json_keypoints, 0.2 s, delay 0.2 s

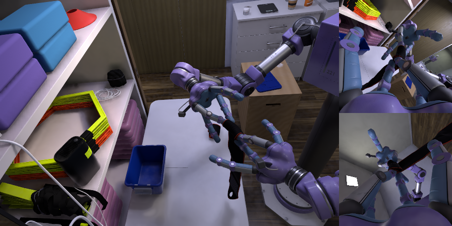R 687 -93 547, 0 98 -22, -98 -4 -20, 0, tips 0 -10 182, 116 0 177, 0 10 184, -115 0 177. L 704 -9 532, 0 -99 -14, 0 -14 99, 0, tips 0 9 183, 115 0 177, 3 -10 184, -116 0 177. Camera 1078 303 1140, -30 -66 -69, -83 54 -15
{"right": {"points": [686.9, -209.7, 573.3, 697.2, -92.2, 548.6, 677.6, -93.1, 544.6], "thumb": [0.0, -9.6, 181.7], "index": [115.7, 0.1, 177.0], "middle": [0.0, 9.7, 183.7], "ring": [-115.3, -0.2, 177.0]}, "left": {"points": [703.9, 109.6, 549.0, 704.1, -10.6, 541.7, 704.2, -7.7, 521.9], "thumb": [0.0, 8.5, 182.7], "index": [115.4, -0.2, 177.1], "middle": [3.4, -10.0, 183.7], "ring": [-115.5, -0.4, 176.8]}}

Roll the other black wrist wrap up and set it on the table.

{"right": {"points": [686.9, -209.6, 573.2, 697.2, -92.2, 548.7, 677.6, -93.0, 544.7], "thumb": [0.0, 3.7, 174.3], "index": [115.5, 0.1, 177.1], "middle": [0.0, -10.5, 173.3], "ring": [-115.4, -0.2, 176.9]}, "left": {"points": [703.9, 109.6, 549.1, 704.1, -10.6, 541.8, 704.2, -7.8, 522.0], "thumb": [0.0, -5.3, 175.7], "index": [115.0, -0.2, 177.2], "middle": [0.3, 9.7, 174.2], "ring": [-116.2, -0.3, 176.9]}}
